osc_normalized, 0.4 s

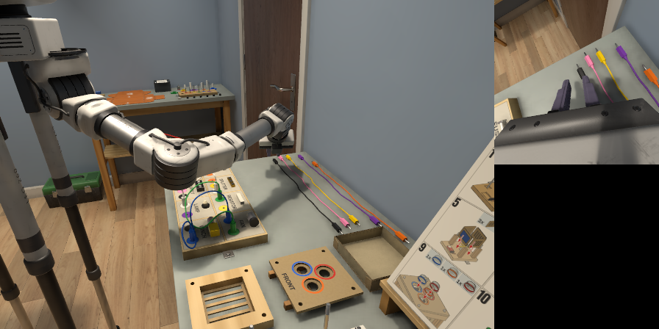R 819 72 856, 16 62 -77, 96 -27 -1, 23. Base. Camera 455 -869 1285, 25 87 -43, 96 -28 -3

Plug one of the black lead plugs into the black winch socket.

[0.085, 0.047, -0.090, 0.235, -0.033, 0.317, 0.58, 0.000, 0.000, 0.000]
